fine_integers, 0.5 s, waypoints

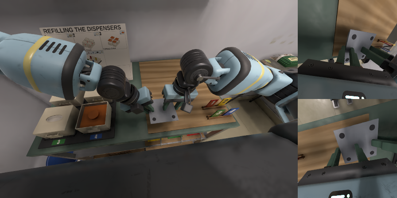R 390 -135 927, 0 14 -99, 0 99 14, 45. L 389 -40 924, 0 -49 -87, 0 -87 49, 15. Base. Head -8 55. Camera 184 -10 1303, 57 -8 -82, -14 -99 0
38952,-13461,92661,-41,-31326,-2227,4480,38948,-4006,92427,26255,40,27,1454,0,0,0,-1377,9584

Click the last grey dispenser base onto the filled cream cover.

40091,-321,95424,-7,-31315,-2445,4356,39991,8606,95177,26171,51,4,1345,-3,23,0,-1375,9583
